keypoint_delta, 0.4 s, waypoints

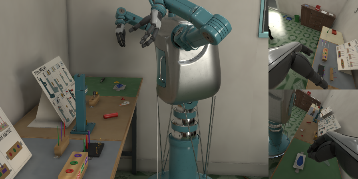R -71 354 2483, 21 97 -8, -35 0 -94, 0, tips 16 42 124, 24 51 125, 6 50 125. L 12 187 1547, -77 62 -13, -40 -33 85, 96, tips 15 12 123, 21 -106 124, 4 -106 125. Base. Camera 628, 0 25 97, 100 0 0

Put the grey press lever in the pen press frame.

R475535527510501517472504478t499484501i500517500m500519500 L500500500
